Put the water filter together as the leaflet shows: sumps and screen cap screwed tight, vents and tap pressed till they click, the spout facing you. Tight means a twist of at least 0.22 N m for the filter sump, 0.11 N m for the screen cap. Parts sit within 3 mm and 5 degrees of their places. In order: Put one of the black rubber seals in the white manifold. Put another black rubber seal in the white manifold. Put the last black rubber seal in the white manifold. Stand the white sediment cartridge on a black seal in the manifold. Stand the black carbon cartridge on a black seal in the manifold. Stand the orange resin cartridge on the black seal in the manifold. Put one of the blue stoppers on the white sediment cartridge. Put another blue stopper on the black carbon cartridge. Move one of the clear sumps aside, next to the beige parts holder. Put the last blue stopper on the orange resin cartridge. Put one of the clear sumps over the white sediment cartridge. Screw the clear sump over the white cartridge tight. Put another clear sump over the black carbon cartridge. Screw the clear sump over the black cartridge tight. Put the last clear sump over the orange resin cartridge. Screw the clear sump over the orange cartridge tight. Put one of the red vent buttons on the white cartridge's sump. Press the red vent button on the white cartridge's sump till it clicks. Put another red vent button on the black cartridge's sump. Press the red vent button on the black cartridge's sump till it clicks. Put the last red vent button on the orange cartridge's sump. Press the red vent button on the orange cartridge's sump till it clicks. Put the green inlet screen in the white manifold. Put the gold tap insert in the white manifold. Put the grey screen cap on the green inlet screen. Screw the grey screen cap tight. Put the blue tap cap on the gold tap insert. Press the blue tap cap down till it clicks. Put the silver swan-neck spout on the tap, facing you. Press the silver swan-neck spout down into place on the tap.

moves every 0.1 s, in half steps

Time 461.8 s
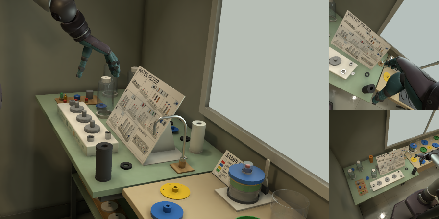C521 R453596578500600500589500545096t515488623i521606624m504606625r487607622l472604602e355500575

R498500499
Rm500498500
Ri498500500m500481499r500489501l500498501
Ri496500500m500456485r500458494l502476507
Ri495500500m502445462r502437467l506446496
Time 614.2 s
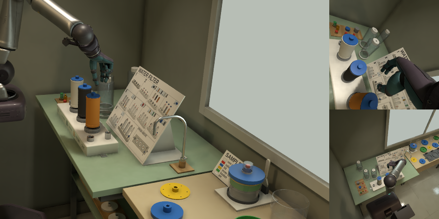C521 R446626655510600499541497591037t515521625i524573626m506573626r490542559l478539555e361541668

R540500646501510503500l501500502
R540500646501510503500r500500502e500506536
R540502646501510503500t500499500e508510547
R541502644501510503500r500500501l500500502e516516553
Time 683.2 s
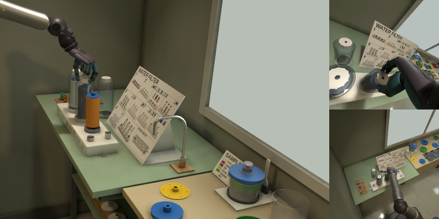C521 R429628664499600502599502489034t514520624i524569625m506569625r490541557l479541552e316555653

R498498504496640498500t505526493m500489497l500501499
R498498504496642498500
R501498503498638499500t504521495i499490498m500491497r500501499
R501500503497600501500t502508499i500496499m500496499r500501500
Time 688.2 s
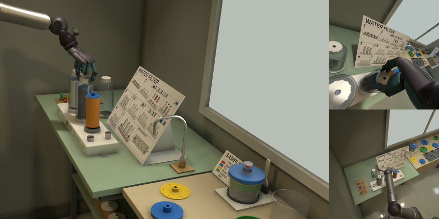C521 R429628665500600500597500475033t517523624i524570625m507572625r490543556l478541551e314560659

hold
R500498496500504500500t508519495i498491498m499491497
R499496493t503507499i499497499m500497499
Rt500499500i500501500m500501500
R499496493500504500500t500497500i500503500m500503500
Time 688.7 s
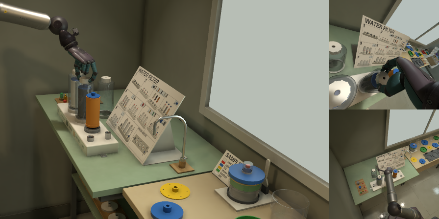C521 R429628665500600500597500474037t517520624i525571625m507573625r490543556l478541551e314560659

Rt500496500i500505500m500505500
Rt499484500i500518500m500516501r500498504l500500503
Rt498484499i499515500m500512500l500499503
Rt499490500r500498507l501498506
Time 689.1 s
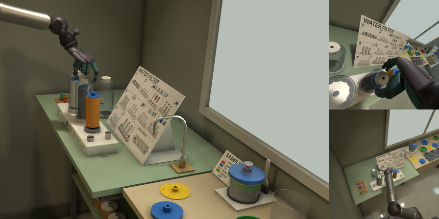C521 R429628664500600500596500473063t516508624i524586625m507586626r490542559l478541553e314561660

Rt499498500i499502500r500500504
R498500499r500500504l500500503
Rt500502500l500500502
Rt500501500r500500502
R499500497
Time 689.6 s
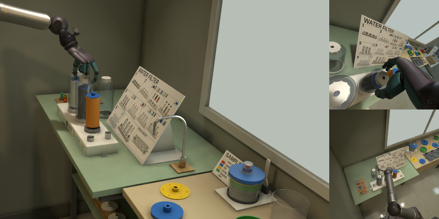C521 R429628665500600500596500473067t515506624i523588625m507587625r490541564l479540558e314561660

Rr500499501l500500501
Rr500499501
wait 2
R499498497500498500500
R499488497
R499468497
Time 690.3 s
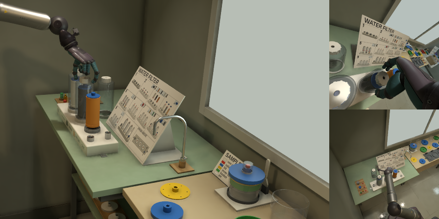C521 R429628665500600500596500474067t515506624i523588625m507587625r490540566l478539559e314560660

R503456508500496500500
R509460527500492500500
R522478558500480500500t500505500i500495500m500495500
R536498592500464500500
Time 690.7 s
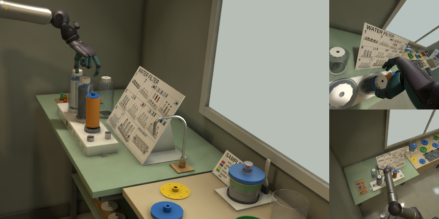C521 R430621669500600500598500479065t515507624i523587625m507586625r490540566l478539559e316560659

R546514620500450500500
R551522634502440501500t500506500i500498500m500498500
R551526638503438499500t500499500i501500500m500500501
R551528634503440499500t500499500i500499500e586536512
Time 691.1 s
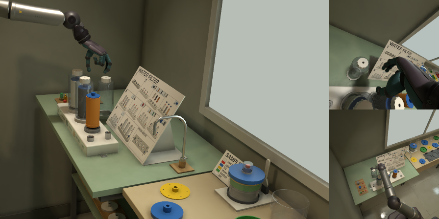C521 R439625692499600499599501511055t515513624i524583625m507582625r490540566l478539559e328562659

R543534614503450499500t500499500e576542514
R531544581503462499500e561538513
R517540547503478499500
R508524520503488499500m500500499
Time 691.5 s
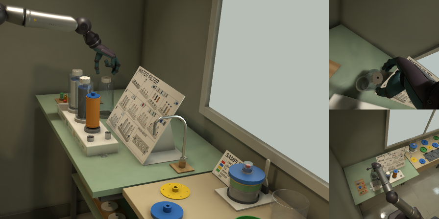C521 R445632708499600499594501535056t515511624i523582625m507583626r490540566l478539559e339569662

R502508505
hold
hold
hold
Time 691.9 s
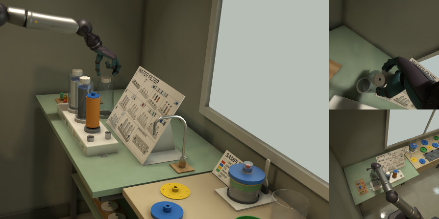C521 R445633709500600500593500537056t515511624i523582625m507582625r490540566l478539559e340569662

hold
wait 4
R499518497
R499536497t500506500i500494500m500494500
R499538497t500512500i500488500m500488500
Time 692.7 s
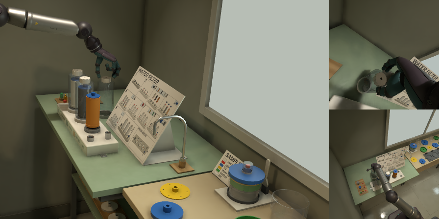C521 R445637709500600500593501537050t515514625i523579626m507579625r490540566l478539559e340570662

R499524497t500512500i500488500m500488500
Rt500507500i500496500
Rt500504499m500501500
R499502497500498500500t501515496i499496498m499497498r500500497l501500498
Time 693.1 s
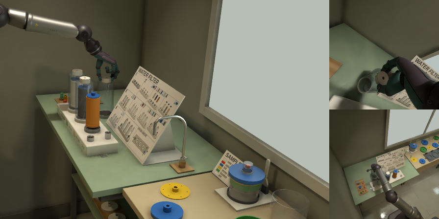C521 R445639709500600500593500538037t515521624i524572626m507573625r490540566l478539559e340570662

Rt502523493i499490497m499492496
Rt502521494r500500497l501500497
Rt502523494i499486497m500487497r500500497
Rl500500498
R499496497t501523494m500488497r500500497l500500498
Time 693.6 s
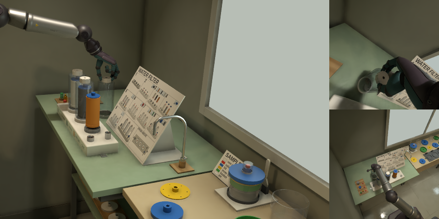C521 R445639709500600500592500538034t516523624i524571625m506572624r490540562l479539556e341570662

R500478496r500500497l500500498
R500454491501498498500
R498418479503494499500i498488497r500501498l500501498
R493390461504486502500
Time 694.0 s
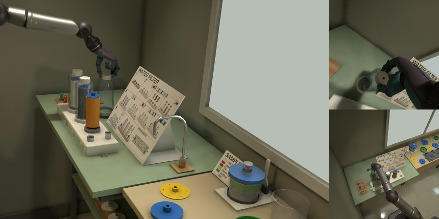C521 R445633708500600500592500539034t515522624i524570625m506571625r490540558l479540554e340568660

R495374439503478504500
R500370421503474504500r499501499l500501498e510446429
R513376404501472503500
R526386392498470499500
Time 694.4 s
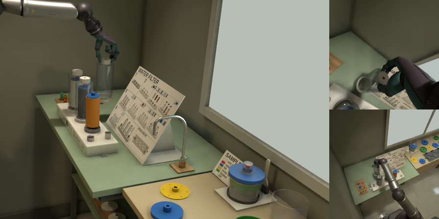C521 R445612696498600501586501552034t515522624i523570625m506571625r490541557l478541551e341558648

R537396384498470495500r500501499
R541400380499472493500
R533402378499474493500
R522402374498474495500
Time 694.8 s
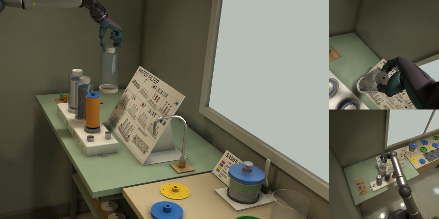C521 R451596679501600500577499564034t515522624i523570625m506571625r490542556l478541551e347554636

R499410369500472496500
R477420365501472498500e505480437
R454446366501472503500
R440474375499474506500
